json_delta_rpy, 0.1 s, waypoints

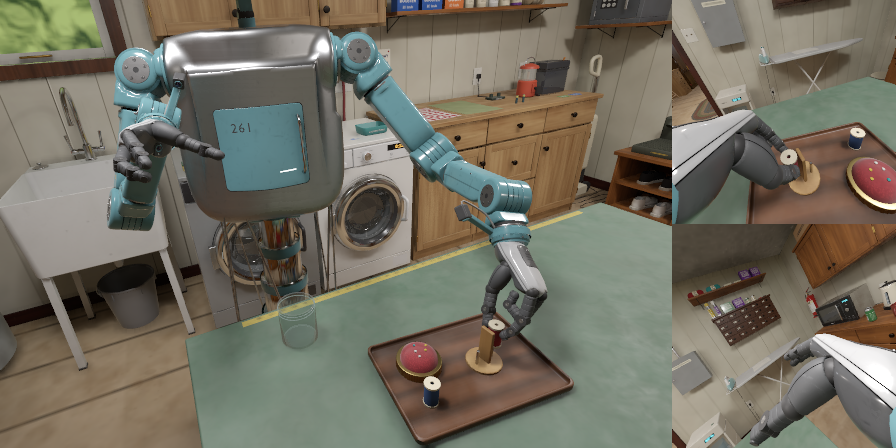R 482 -97 370, 66 71 -25, 75 -64 14, 96, tips 15 -12 123, 21 106 124, 4 106 125. L 581 343 73, 17 -47 -86, -94 -33 0, 8, tips 15 -32 124, 15 -64 125, 6 -45 63. Camera 1017 32 511, -89 12 -44, 17 98 -6

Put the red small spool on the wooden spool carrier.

{"right": {"position": {"x": 0.1, "y": 0.0, "z": -0.1}}, "left": {"position": {"x": -1.5, "y": -0.6, "z": -1.4}, "grip": 0.00, "thumb": {"thumb_x": 0.5, "thumb_y": -10.3, "thumb_z": -2.8}, "index": {"index_x": 1.5, "index_y": 9.4, "index_z": -2.5}, "middle": {"middle_x": 0.0, "middle_y": 0.5, "middle_z": 0.2}}}
